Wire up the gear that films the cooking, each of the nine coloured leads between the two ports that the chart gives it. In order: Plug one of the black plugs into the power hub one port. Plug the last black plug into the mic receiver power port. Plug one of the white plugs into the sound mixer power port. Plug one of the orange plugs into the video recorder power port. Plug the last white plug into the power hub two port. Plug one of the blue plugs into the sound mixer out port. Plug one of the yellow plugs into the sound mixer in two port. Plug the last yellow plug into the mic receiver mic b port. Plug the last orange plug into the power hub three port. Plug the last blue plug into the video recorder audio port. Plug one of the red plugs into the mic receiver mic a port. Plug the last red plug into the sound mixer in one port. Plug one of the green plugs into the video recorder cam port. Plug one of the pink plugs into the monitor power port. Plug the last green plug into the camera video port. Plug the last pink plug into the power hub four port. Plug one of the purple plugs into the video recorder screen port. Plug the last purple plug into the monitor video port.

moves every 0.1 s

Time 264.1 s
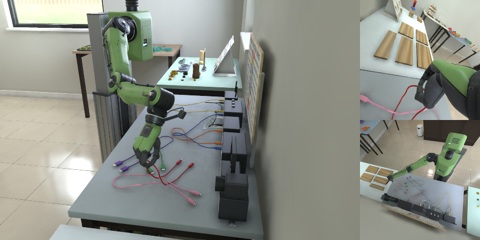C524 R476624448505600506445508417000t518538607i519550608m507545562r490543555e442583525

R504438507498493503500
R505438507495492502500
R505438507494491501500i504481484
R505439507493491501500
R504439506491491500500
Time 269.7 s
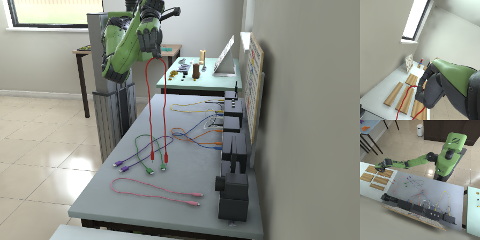C524 R484543456514592464484466407000t518538607i519550609m507545563r490543555e440565517

B474500519
B463500523
B453499529
R497498502 B445499538
B438499544
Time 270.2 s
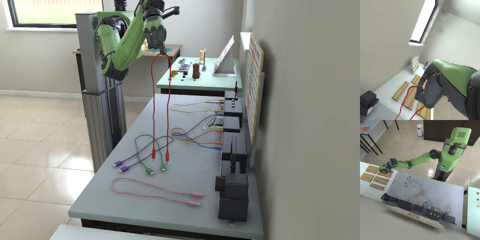C524 R487543472518592466495466406000t518538607i519550609m507545563r490543555e436565527

B434498549
R500499501 B431498554
B431498554
B432498553
B435498553
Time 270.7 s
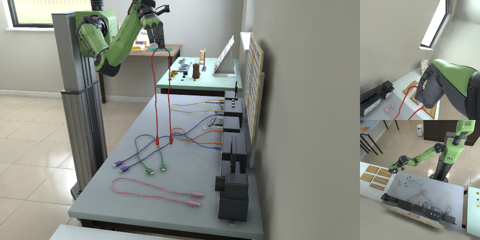C524 R485542499525592470513466407000t518538607i519550609m507545563r490543555e425565543

R501500499500500500500 B440498550
B447498545
B455499538
B465499529
R501501499 B475500520
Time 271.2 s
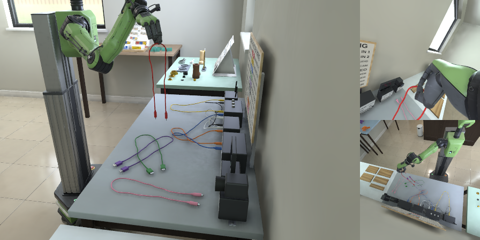C524 R481542519529592474527466410000t518538607i519550609m507545563r490543555e415565553

B486500512
R502501499
hold
hold
hold
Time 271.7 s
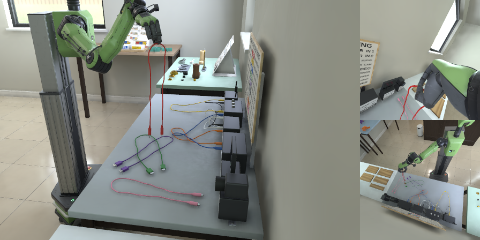C524 R481543521529592474528466410000t518538607i519550609m507545563r490543555e414565554

hold
hold
hold
hold
hold
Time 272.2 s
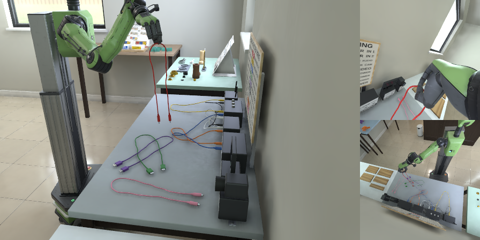C524 R481542521529592474529466410000t518538607i519550609m507545563r490543555e414565554

R500500503500499500500
R501500506
R503500510500497501500
R504500513500496501500
R504500516500496501500
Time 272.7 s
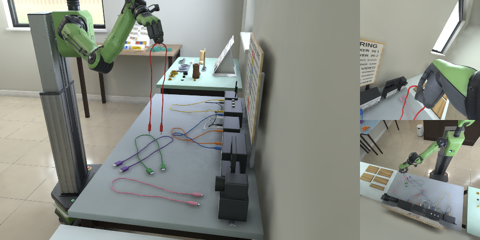C524 R482543525529592475532466412000t518538607i519550609m507545563r490543555e415565556

R505501519500495501500
R507501524499493501500
R509501530499491500500
R511502536499489500500
R513503541499487500500
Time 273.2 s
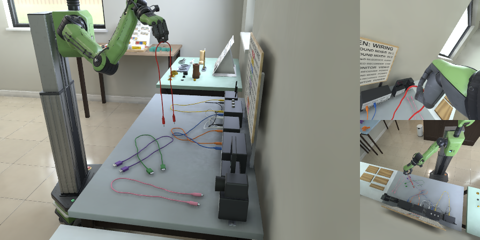C524 R486543538532592478544465417000t518538607i519550609m507545563r490543555e419569561

R513503545499486501500
R513503548500486501500
R514503550500485500500
R514503553500484499500
R514503555501483500500
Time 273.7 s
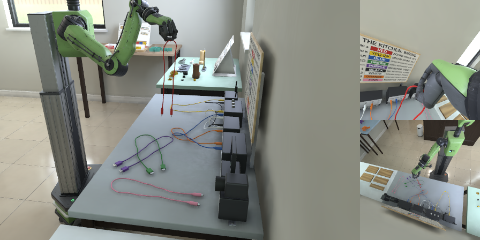C524 R493545563536592486564464432000t518538607i519550609m507545563r490543555e427575575

R514503557501483500500
R515503558502483500500
R515503558502483501500
R515502559502483501500
R515503559502483500500
